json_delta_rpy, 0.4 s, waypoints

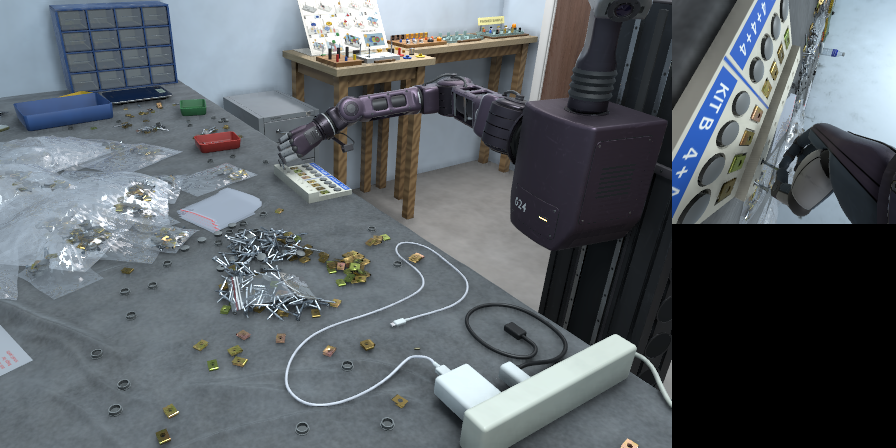R 446 -522 48, 69 -49 -53, 58 81 1, 0, tips 15 33 90, 16 45 92, 6 37 57, -8 35 51, -18 34 46. Base. Camera 726 705 512, -29 -84 -45, -95 32 1

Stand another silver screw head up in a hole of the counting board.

{"arm": {"position": {"x": -6.1, "y": 3.7, "z": -8.4}, "rotation": {"roll": 0.1, "pitch": 0.0, "yaw": 0.0}, "thumb": {"thumb_x": 0.2, "thumb_y": 1.9, "thumb_z": -1.0}, "index": {"index_x": 0.6, "index_y": -2.8, "index_z": -1.5}, "middle": {"middle_x": 0.0, "middle_y": 0.1, "middle_z": -0.4}, "ring": {"ring_x": 0.0, "ring_y": 0.7, "ring_z": -0.8}, "little": {"little_x": 0.9, "little_y": 0.0, "little_z": -0.6}}, "base": {"forward": 0.0, "left": -0.1, "turn_left": 0.0}}
